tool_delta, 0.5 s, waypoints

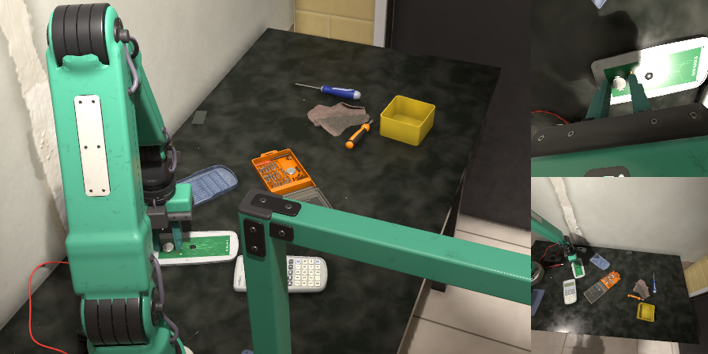R -225 898 887, 0 100 0, 100 0 1, 28. Camera 920, -4 65 76, 100 5 0

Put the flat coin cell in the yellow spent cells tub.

R500500501500500500472
